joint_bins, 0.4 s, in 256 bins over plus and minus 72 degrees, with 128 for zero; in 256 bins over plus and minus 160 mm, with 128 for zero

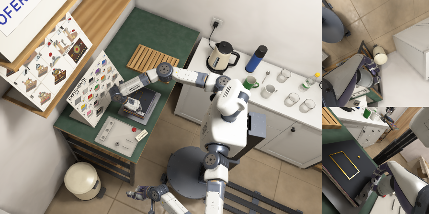R joints 82 12 -104 47 115 -106 -151, 555 -141 92, -3 2 -100, -100 -9 3, 16, tips 16 32 124, 23 63 125, 6 64 125, -10 40 64, -21 39 58. L joints 45 95 -70 131 46 -43 -125, 463 403 159, 95 -3 -31, 31 1 95, 10, tips 15 -34 124, 24 -59 125, 7 -60 125, -10 -40 66, -21 -39 59. Torso joints 778. Camera 398 645 1703, -1 -46 -89, -98 -17 10

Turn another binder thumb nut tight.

128 134 130 130 138 136 147 5 127 125 129 128 129 128 128 129 128 128 128 125 128 129 126 128 128 128 128 128 128 128 26 128 128 128 128 128 128 128 128 128 128 128 128 128 128 128 127
